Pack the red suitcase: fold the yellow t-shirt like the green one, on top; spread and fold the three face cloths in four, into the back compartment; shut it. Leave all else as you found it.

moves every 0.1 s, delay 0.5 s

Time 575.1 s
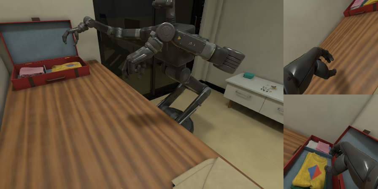C530 R367563550472590465414461467044t515517624i521576625m504576625r488577621l472578609e450558627 L492569409490599498598510519030t515476625i524431625m506431625r490460566l479461559e594551411

R512499511482508505500
R512499511482509504500
R511500512482510503500
R510500512483510503500
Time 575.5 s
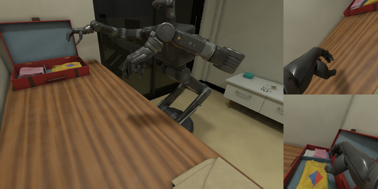C530 R371560554460576448417446485044t515517624i521576625m504576625r488577621l472578609e459560639 L492569409490599498598510519030t515476625i524431625m506431625r490460566l479461559e593551411

R510500514482511502500
R511499514482511503500
R510498514483511503500
R509499514483511503500
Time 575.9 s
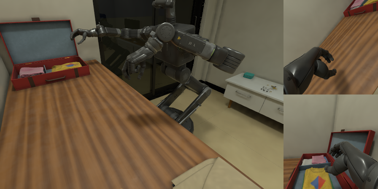C530 R374559558449559437421440508044t515517624i521576625m504576625r488577621l472578609e466561647 L492569409490599498598510519030t515476625i524431625m506431625r490460566l479461559e593551411

R508499515482511502500
R508500516482511502500
R507499516482511503500
R505500515483511503500
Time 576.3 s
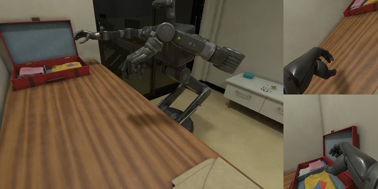C530 R378559563437541434426442534044t515517624i521576625m504576625r488577621l472578609e470560651 L492569409490599498598510519030t515476625i524431625m506431625r490460566l479461559e593551411

R503501514483511503500
R501501513483511502500e497525492
R500501512483511502500e497533489
R498501512484511502500e497539485
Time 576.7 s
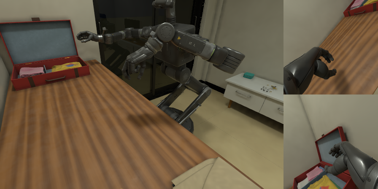C530 R380558569427523436435450557044t515517624i521576625m504576625r488577621l472578609e472560652 L492569409490599498598510519030t515476625i524431625m506431625r490460566l479461559e593551411

R495501512485513500500e495543479
R492500512487515497500e493544473
R490499512488516496500e491542467
R489501513489516495500e490537464
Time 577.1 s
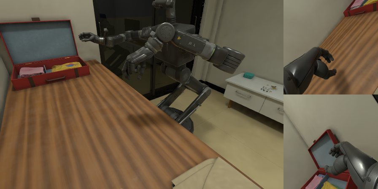C530 R381558574418508443445462574044t515517624i521576625m504576625r488577621l472578609e471566650 L492569409490599498598510519030t515476625i524431625m506431625r490460566l479461559e593551411

R487502515489516494500e488527465
R484502516488516494500e486517467
R482502516488515494500
R481503515489515494500
